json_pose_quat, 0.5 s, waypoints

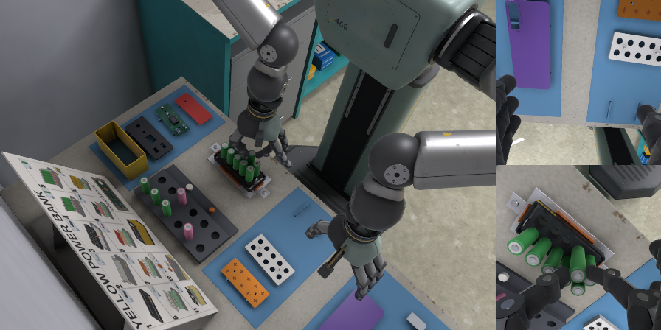R 413 -28 89, 7 0 -100, -70 71 -5, 13, tips 0 -17 145, 23 77 145, 0 14 146, -23 83 144. L 490 279 156, 0 0 -100, -1 -100 0, 123, tips 0 71 145, 23 -69 147, 0 -69 147, -23 -69 147. Base. Camera 853 336 968, -40 -34 -85, -72 69 6
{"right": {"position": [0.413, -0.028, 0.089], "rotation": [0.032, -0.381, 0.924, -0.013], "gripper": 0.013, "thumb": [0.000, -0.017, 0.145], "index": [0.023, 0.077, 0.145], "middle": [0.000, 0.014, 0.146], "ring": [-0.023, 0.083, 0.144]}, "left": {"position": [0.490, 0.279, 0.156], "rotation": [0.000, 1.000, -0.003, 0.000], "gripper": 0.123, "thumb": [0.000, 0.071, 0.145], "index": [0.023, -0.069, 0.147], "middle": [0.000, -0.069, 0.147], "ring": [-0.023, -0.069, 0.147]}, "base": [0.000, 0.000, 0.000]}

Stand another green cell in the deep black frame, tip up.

{"right": {"position": [0.416, -0.028, 0.087], "rotation": [0.014, -0.381, 0.924, -0.007], "gripper": 0.000, "thumb": [0.000, -0.009, 0.142], "middle": [0.000, 0.002, 0.142], "ring": [-0.023, 0.087, 0.141]}, "left": {"gripper": 0.122}}
